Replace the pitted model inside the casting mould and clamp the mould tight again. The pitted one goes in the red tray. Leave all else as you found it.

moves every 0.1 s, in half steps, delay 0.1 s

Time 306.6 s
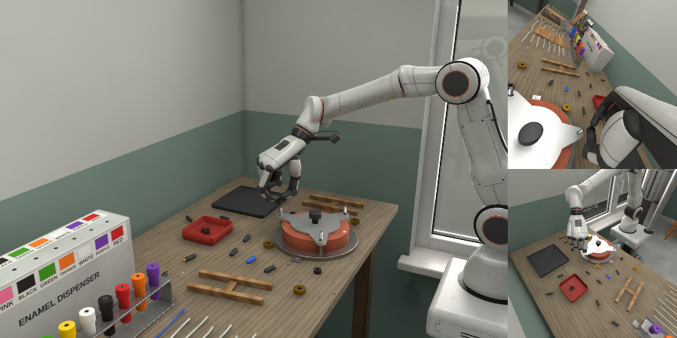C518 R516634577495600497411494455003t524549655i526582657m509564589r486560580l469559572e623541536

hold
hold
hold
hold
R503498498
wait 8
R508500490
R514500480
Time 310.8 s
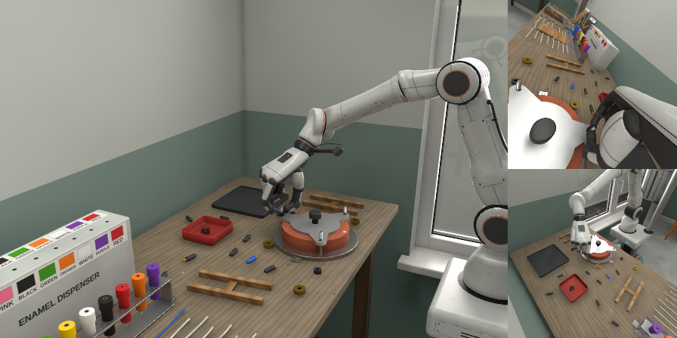C518 R518642574495600497411494455003t524549655i525582657m509564589r486560580l469559572e624541536

Rt500498500i500502500
Rt500497500i500503500
Rt500498500i500504500m500499503r500499502l500499502
R502498499m500499508r500499505l500498505
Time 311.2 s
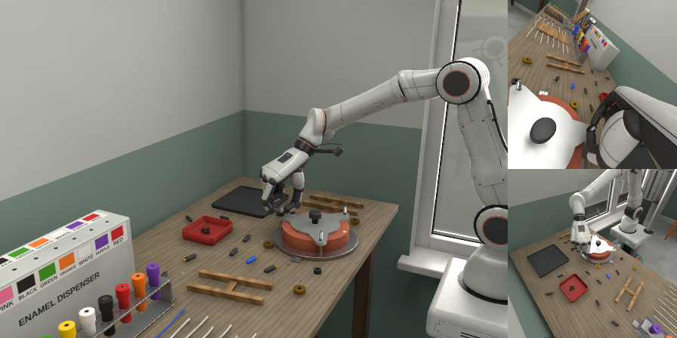C518 R519642574495600497411494455006t525547655i525584657m509564589r486560580l469559572e624541536

Ri500501500m500497510r500499505l501496506
Rt500501500m500499510r500498509l501498507
Rm500500508
Rm500500503r500499507l500500504
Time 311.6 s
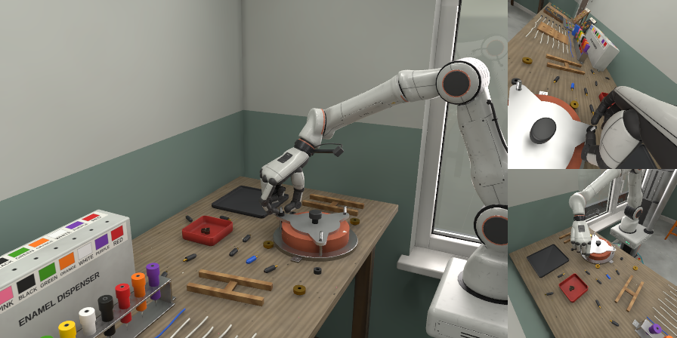C518 R519642574495600497411494455006t525546655i525587657m509561600r486558586l469556578e624541536

Rm500501503r500500503
Rr500500503l501500503
Rl501500502
Rl501500502
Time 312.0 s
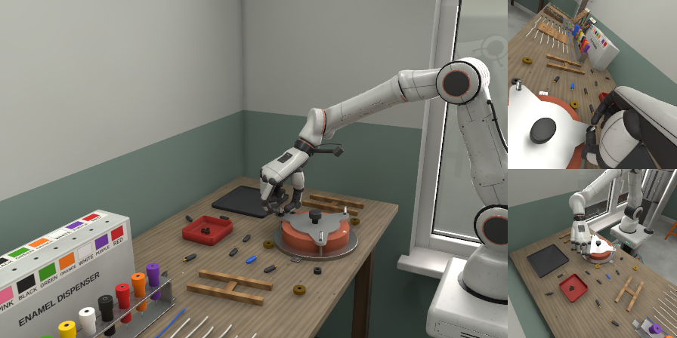C518 R519642574495600497411494455006t525547655i525587657m509562605r486557594l470556584e624541536

R503484501t499497500i499502499
R504460502
R508452514t500498500
R515464530i500501500
R525490555
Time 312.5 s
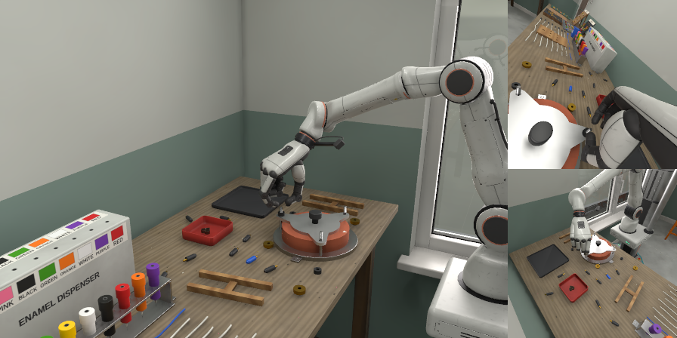C518 R519635576494600498411494455010t524544655i525589656m509562605r486557594l470556585e626540535

R535516575
R540536583500498500500
R539546586
R536546577
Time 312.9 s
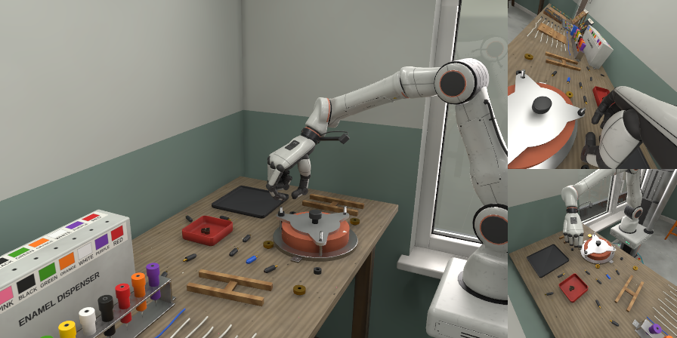C518 R527640592494600497411493454010t525544655i525589656m509562605r486557594l470556585e623544544

R529540562
R522532545500498500500
R515520530
R509512516
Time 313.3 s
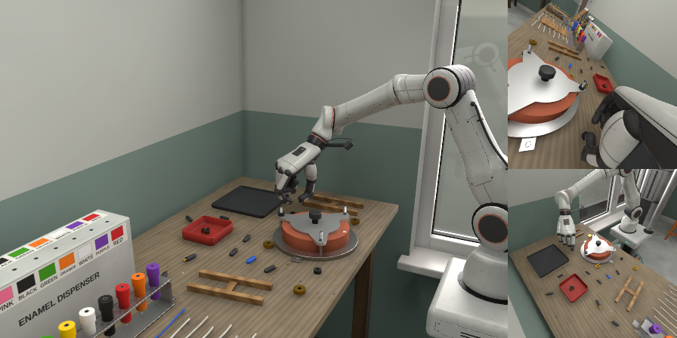C518 R532647604494600497412493453010t525544655i525589656m509562605r486557594l470556585e622547551

hold
R500500500
hold
R502498499
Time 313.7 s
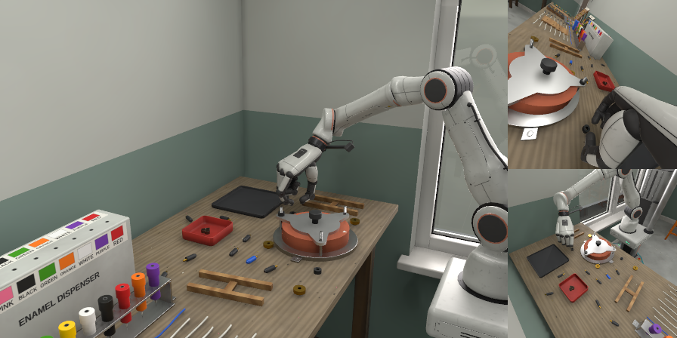C518 R533649606494600497412493453010t525544655i525589656m509562605r486557594l470556585e621548553

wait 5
R492510491
R483522482
R486532485
R496532493
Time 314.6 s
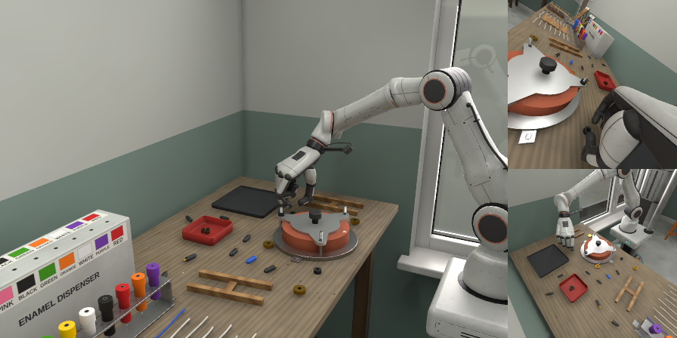C518 R530653604494600497412494453010t525545655i525589656m509562605r486557594l470556585e619549553

R502520499
R502506499
hold
hold
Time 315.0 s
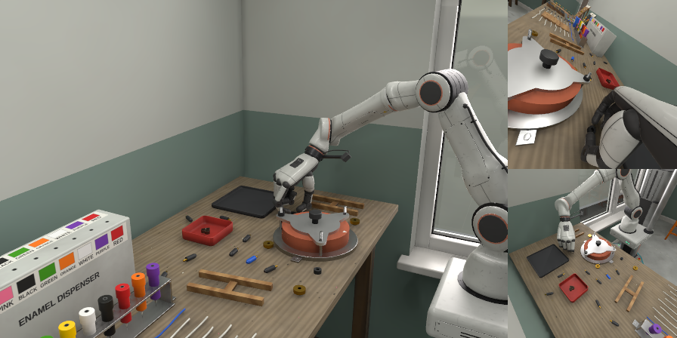C518 R530656604494600497412494453010t525545655i525589656m509562605r486557594l470556585e619550554

Rt500505500i501495500
hold
Ri500495500
Rt500503500i500495500
Ri500495500
